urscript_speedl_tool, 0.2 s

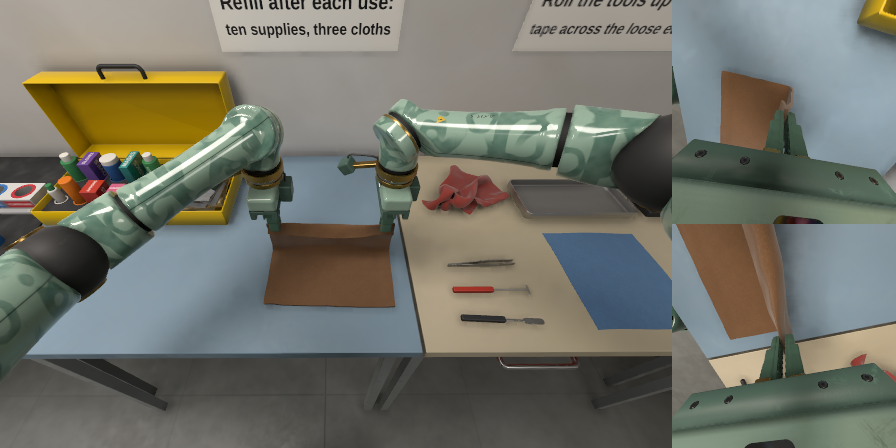R 101 454 397, 0 100 0, -1 0 100, 6. L -124 453 398, -1 100 1, 0 -1 100, 4. Base. Head 0 49. Camera 563, 0 75 66, 100 0 0

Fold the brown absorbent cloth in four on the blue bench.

speedl(in_tool([0.001, -0.090, 0.037, 0.00, 0.00, 0.00]), a=5) # right
rq_move(238) # right
speedl(in_tool([0.005, -0.085, 0.033, 0.00, 0.00, 0.00]), a=5) # left
rq_move(255) # left
set_base([0.000, 0.000, 0.00])
set_head([0.00, 0.00])
